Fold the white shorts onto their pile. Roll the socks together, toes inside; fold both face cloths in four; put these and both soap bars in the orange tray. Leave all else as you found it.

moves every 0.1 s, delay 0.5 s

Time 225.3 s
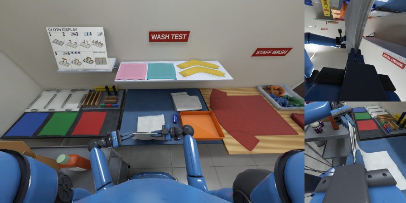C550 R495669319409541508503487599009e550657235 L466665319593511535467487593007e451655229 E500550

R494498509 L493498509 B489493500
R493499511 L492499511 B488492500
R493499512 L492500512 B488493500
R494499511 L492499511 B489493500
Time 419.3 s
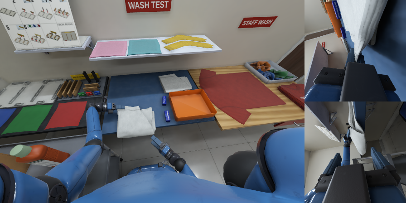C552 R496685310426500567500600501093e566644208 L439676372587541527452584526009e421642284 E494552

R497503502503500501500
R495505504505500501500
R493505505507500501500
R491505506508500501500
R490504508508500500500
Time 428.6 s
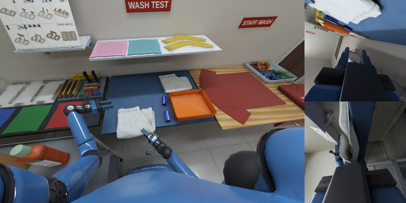C552 R477687327426500567500600500015e563653229 L424650362581536547446512583037e420648271 E494552

L504500493513498511500
L504500493513498511500
L505500493513498511500
L506500493513497511504
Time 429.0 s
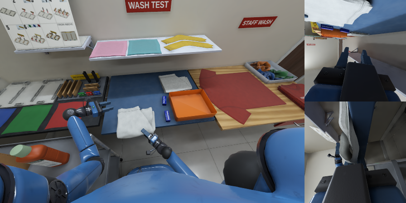C552 R477687327426500567500600500015e563653229 L424650359574537556445485582040e423651265 E494552

L506500492514497512500
L507499491514498512500
L507500491513498511500
L507500491513498511504
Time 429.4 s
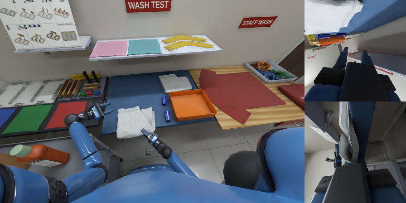C552 R477687327426500567500600500015e563653229 L426650356566537566447459575044e429654256 E494552

L508500491513498511500
L509500491513497511500
L509501490513497511500
L509501489513498511503
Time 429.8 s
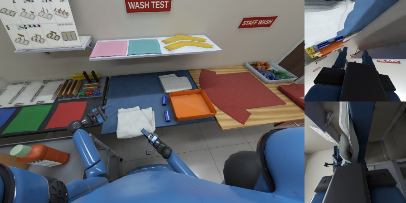C552 R477687327426500567500600500015e563653229 L429650353557533576454436562048e436656246 E494552

L509500490513498510500
L508500491511498509500
L506501493508499507500
L504501495506499505500
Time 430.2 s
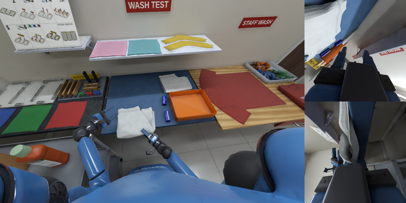C552 R477687327426500567500600500015e563653229 L432650348548525584465418545052e444656235 E494552

hold
hold
hold
hold
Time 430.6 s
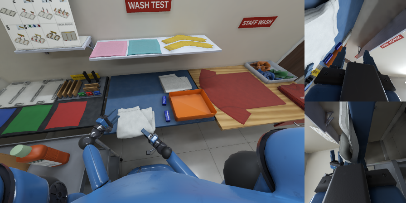C552 R477687327426500567500600500015e563653229 L436650344542517589477407528055e450655225 E494552

hold
hold
L501500501
hold
hold
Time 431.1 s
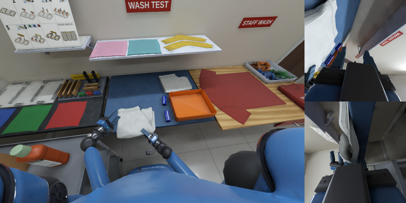C552 R477687327426500567500600500015e563653229 L436651343541514590480405525055e451654222 E494552

hold
R500500501
R500500503 B498500500
R499499504 B496500500
R499499505 B494500500
R500500507 B493500500
R500500509 B491500500
R499499510 B489500500
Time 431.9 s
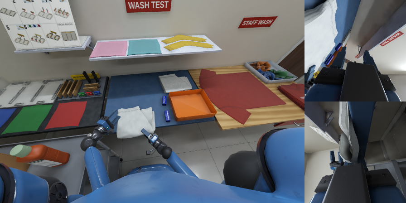C552 R477687327426500567500600500015e563653229 L437651344541514590480405525055e451654222 E494552

R498499511 B488500500
R499500512 B487500500
R499500513 B487500500
R498500514 B486500500
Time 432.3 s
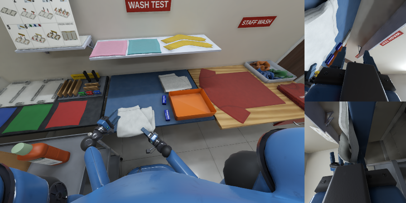C552 R477687330426500567500600500014e561653231 L437651344541515590480405525055e451654222 E494552

R498499515 B485500500
R498499516 B484500500
R499500515 B484500501
R499499515 B484500501
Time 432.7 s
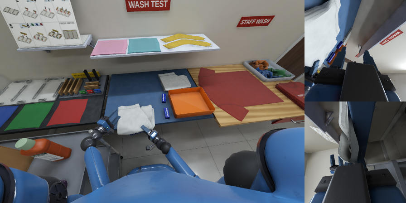C552 R476687335425500567500600500014e558654233 L437651344541515590480405525055e451654222 E494552

R499500515 B485500500
R498500515 B485500500
R498500514 B486500500
R499499513 B487500500
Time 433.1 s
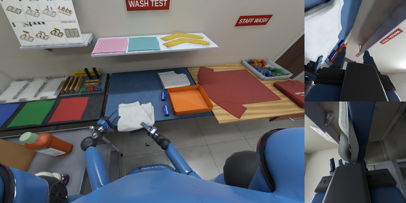C552 R476687341425500567500600500014e555656238 L437651344541515590480405525055e451654222 E494552

R499499512 B488500500
R499500511 B488500500
R499500509 B490500500
R499500508 B492500501
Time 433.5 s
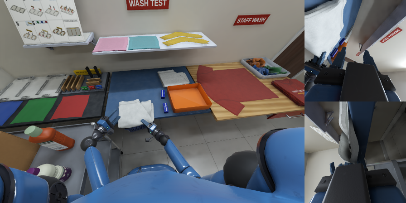C552 R475687348426500567500600500014e552656242 L437651344541514590480405525055e451654221 E494552

R499500507 B493500501
R499500505 B495500500
R500500503 B497500499
hold
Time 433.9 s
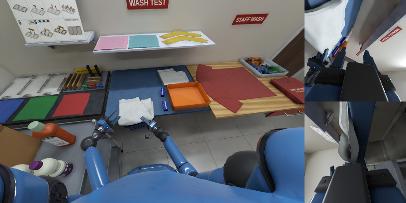C552 R475687354425500567500600500014e549657247 L437651344541515590480405525055e451654222 E494552

hold
hold
R500500501 L500500501
R500500502 L500500502 B498500500
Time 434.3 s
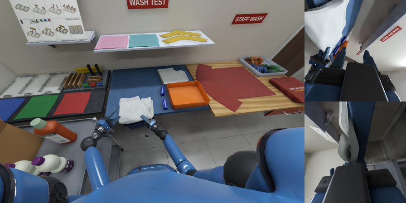C552 R474687357426500567500600500014e548657250 L437651344541514590480405525055e451654222 E494552

R499499505 L499500505 B495500500
R499499507 L499499507 B492500500
R499499509 L499499509 B489500500
R499499512 L499499511 B487500500
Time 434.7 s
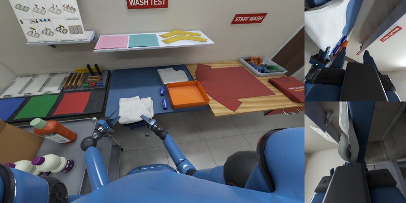C552 R474687357426500567500600500014e548657250 L437651344541515590480405525055e451654222 E494552

R499499513 L499499512 B486500500
R499499513 L499500513 B486500500
R499500513 L498500514 B486500501
R498500513 L498500513 B487500501
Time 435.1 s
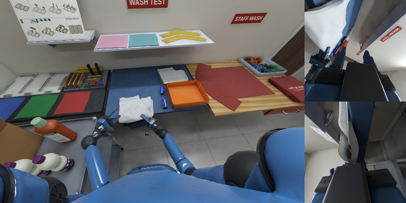C552 R474687359425500567500600500014e547657252 L436651346541515590480405525055e450655223 E494552

R498500512 L499499512 B488500500
R499500511 L499500510 B489500500
R499500509 L499500508 B491500500
R499500506 L499500505 B494500500
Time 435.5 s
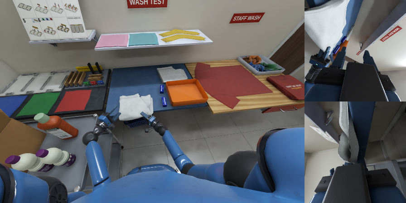C552 R474687365425500567500600500014e545656257 L436651352541514590480405524055e447656228 E494552

R500499503 L500500503
L500500502
hold
hold
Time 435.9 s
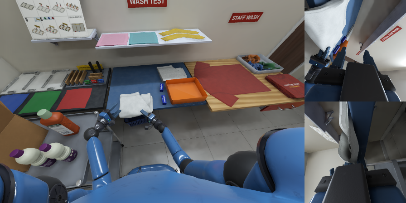C552 R473687370425500567500600500014e543656263 L435651357541514590480405525055e444656233 E494552

hold
hold
hold
L500504497502498502505
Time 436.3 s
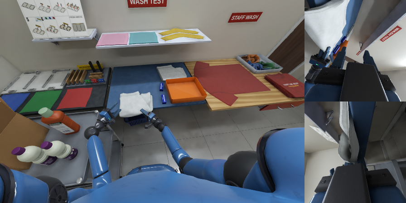C552 R473687372426500567500600500014e543655264 L435651359541514590480405524055e443656234 E494552

L500509493504496504513
L500514489505494506500
L499518487507492507512
L499522487509491508500
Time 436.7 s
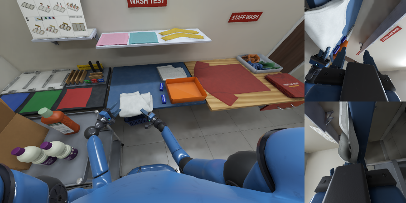C552 R473687372426500567500600500014e543655264 L435651359541514590480405525055e443656234 E494552

L498525489509490509508
L498527492508491509500
L498528495508492508503
L498531498508494506500
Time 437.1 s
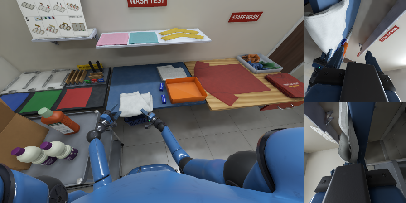C552 R473687372426500567500600500014e543655264 L435654356536512593484403519068e446656228 E494552

L499534499509498503500
L499535500510500501504
L498537501510500501500
L498535502511499501500
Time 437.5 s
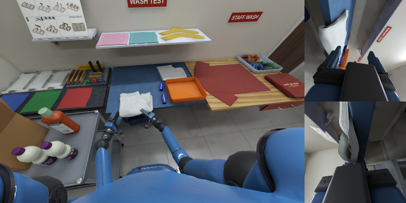C552 R473687372426500567500600500014e543655264 L434665351521503598495400504085e448654219 E494552

L499524504509499501500
L500510507506500501500
L502500513503500501500
L503496516
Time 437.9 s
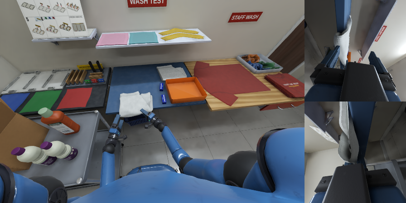C552 R473687372426500567500600500014e543655264 L434681350517490598500400490092e446655223 E494552

L502498510
L501499503
hold
hold
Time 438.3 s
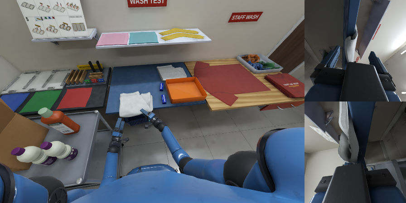C552 R473687372426500567500600500014e543655264 L433691352516477596502403477092e442656234 E494552

hold
hold
L499500499
hold
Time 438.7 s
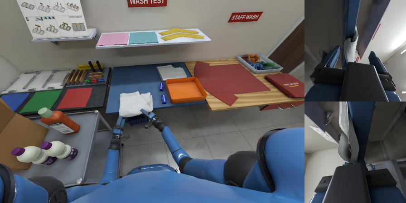C552 R473687372426500567500600500014e543655264 L434690357516477596502403476092e441657238 E494552

hold
L501498508
L503497516500500500483
L503496518
L502497516500500500464
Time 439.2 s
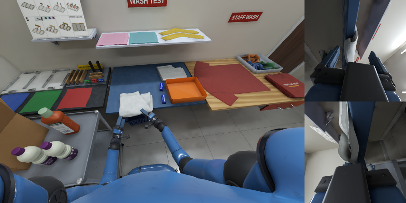C552 R473687372426500567500600500014e543655264 L434690356516477596502403476092e441657238 E494552

L502497511
L501498506
L500499502
L500499501
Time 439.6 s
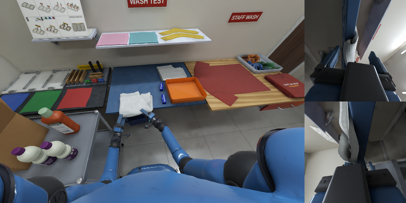C552 R473687372426500567500600500014e543655264 L435689361516477596502403476092e441657241 E494552

L500499500500500500483
hold
L500500500
hold
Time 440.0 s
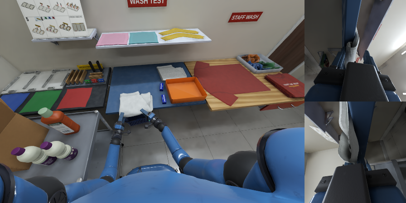C552 R473687372426500567500600500014e543655264 L435689365516477596502403476056e440656245 E494552

L501499500499500500495
L501499502493500499500
L501498504488500499497
L501497504488500499500
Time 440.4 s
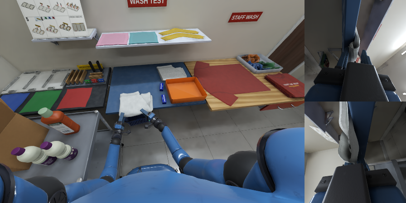C552 R473687372426500567500600500014e543655264 L435688365516477596502403476039e440656245 E494552

L501497504490500499488
L500498504492500499500
L499498503494500499497
L500499501496500500500
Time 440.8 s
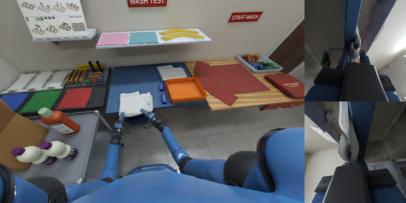C552 R473687372426500567500600500014e543655264 L436688366516484597501401483031e440657243 E494552

hold
hold
L500500500500500500492
L500500500500500500492
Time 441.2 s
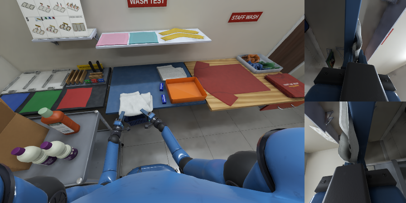C552 R473687372426500567500600500014e543655264 L436687368516498599500400498017e441657238 E494552

L500500500500500500494
L500499500500500500494
L500499500500500500495
L500500500500500500495
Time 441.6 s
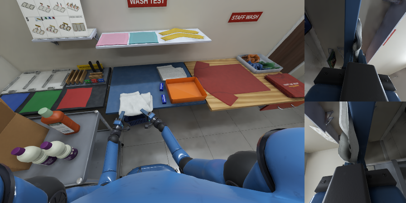C552 R473687372426500567500600500014e543655264 L436687368516500599500400500012e441657237 E494552

L500500500500500500495
hold
hold
hold
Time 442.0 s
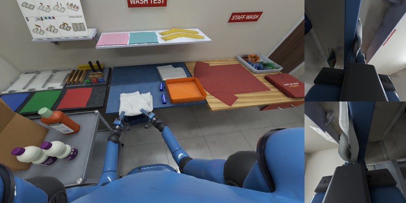C552 R473687372426500567500600500014e543655264 L436687368516500599500400500010e441657237 E494552

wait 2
R500493502499500500500 L500493503
R500486504 L500486505499500499500
R501479507498500500500 L501479507498500499500
R502473508497500500500 L502473508497500500500
R503469509497500499500 L502469508497500500500
R503467509497500499500 L502468508497500499500
R502467508497500500500 L502468507496500499500
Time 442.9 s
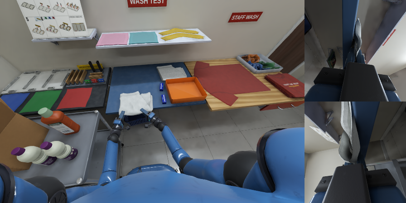C552 R473685373426501567500600499014e543655264 L436685369516501599500400501010e441657237 E494552

R502469508496499500500 L503469506496499499500
R504469508496499500500 L504469506496498499500
R505467508496499500500 L505467506496499500500
R505466506496498500500 L505466504495499500500
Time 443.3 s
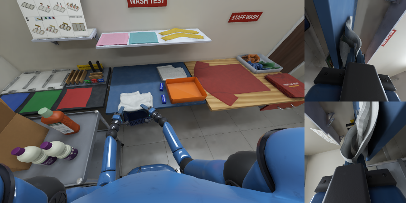C552 R474673376426505567501600494014e544656263 L437673372516505599499400505010e441657237 E494552

R506465505496498500500 L506466503495498499500
R507465502496498500500 L507466502496498499500
R508465501497498500500 L508466500497498499500
R510465501497498500500 L509465498497497499500
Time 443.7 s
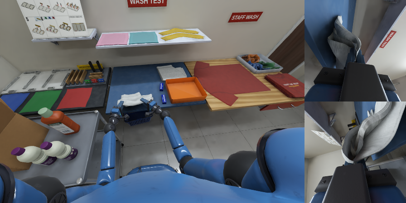C552 R475659380425509565502599488014e543655265 L438659375514511598498401511010e441657238 E494552

R511465500497498500500 L511466498497497500500
R512466500498498500500 L512467497497498500500
R512467500498497499500 L513467496498498499500
R512468498498497499500 L513468494499498499500
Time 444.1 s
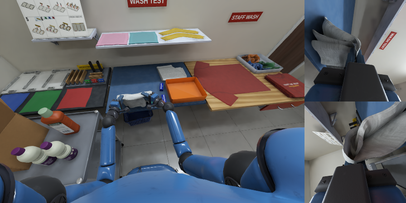C552 R478644382423513562502598482014e543654269 L441644376512517598497402518010e441657242 E494552

R512469494499498500500 L513469491499498500500
R512471490500498501500 L513471487
R511473486 L512474484500499500500
R510478486501498500500 L511478484
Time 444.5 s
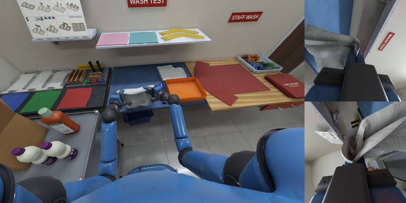C552 R483629382421516559503597478013e543653275 L446629375508522597496403522010e441656248 E494552

R508484488 L509484487500499500500
R505490492 L505490492
hold
hold
